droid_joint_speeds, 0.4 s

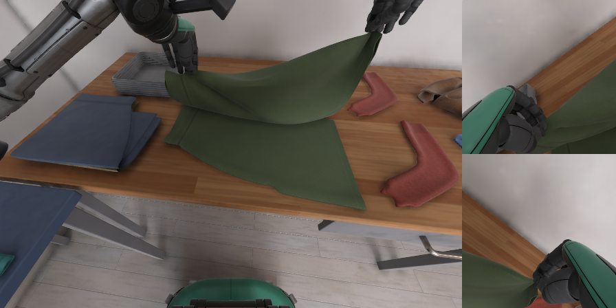R joints 117 67 -70 114 -114 83 -130, 583 -264 1046, 25 -2 -97, 96 -8 25, 0, tips 16 52 119, 17 58 126, 4 50 123, -12 50 122, -28 52 109. L joints 92 37 -57 111 42 -92 56, 610 93 953, 21 0 -98, -98 3 -20, 0, tips 17 -48 120, 21 -60 125, 4 -57 125, -12 -53 122, -28 -54 109. Torso joints 126. Base. Head 0 35. Camera 211 0 1149, 61 0 -79, 0 -100 0

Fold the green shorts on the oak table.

[0.00, 0.00, 0.00, 0.01, 0.00, 0.00, 0.00, 1.00, 0.000, 0.000, 0.000, 0.000, 0.000, 0.000, 0.000, 0.000, 0.000, 0.000, 0.000, 0.000, 0.000, 0.000, 0.000, 0.00, 0.00, 0.00, 0.01, 0.00, 0.00, 0.00, 1.00, 0.000, 0.000, 0.000, 0.000, 0.000, 0.000, 0.000, 0.000, 0.000, 0.000, 0.000, 0.000, 0.000, 0.000, 0.000, 0.000, 0.000, 0.000, 0.000, 0.00, 0.00]
